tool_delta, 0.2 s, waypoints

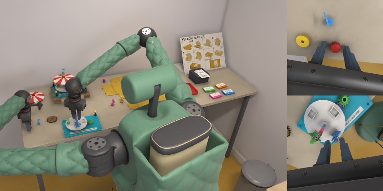R -321 1039 1222, 0 100 0, 97 0 -26, 22. L -611 1138 1231, 0 100 0, 31 0 -95, 42. Camera 1155, 4 58 82, 100 -6 0

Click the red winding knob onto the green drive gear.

R521490458500500474500 L500500502500500499460
